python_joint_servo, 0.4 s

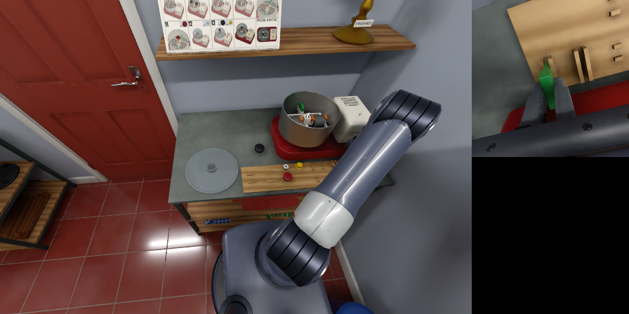R joints 49 64 60 0 57 -48, 434 -438 67, -1 0 -100, 2 100 0, 13. Torso joints 539. Base. Camera 13 144 773, 57 -6 -82, -11 -99 0
arm.servo_j([0.863, 1.114, 1.041, -0.005, 0.995, -0.840])
arm.gripper.move(0.013)
torso.move(0.539)
base.move(0.000, 0.000, 0.000)

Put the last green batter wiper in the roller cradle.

arm.servo_j([0.862, 1.029, 1.039, -0.005, 1.083, -0.840])
arm.gripper.move(0.000)
